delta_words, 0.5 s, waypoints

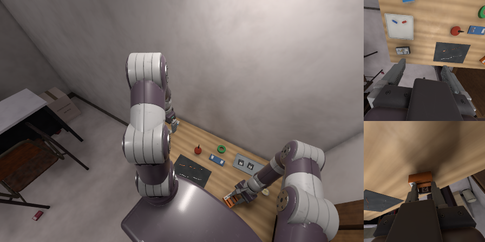R 297 897 149, -35 91 -20, 48 -1 -88, 35. L -83 638 466, 0 100 0, 79 0 -61, 94. Base. Camera 942, 0 79 61, 100 0 0

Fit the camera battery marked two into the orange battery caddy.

R down 1 near 1 tipaway 4 tipright 9 close 2 L right 0 tipaway 0 B500500500
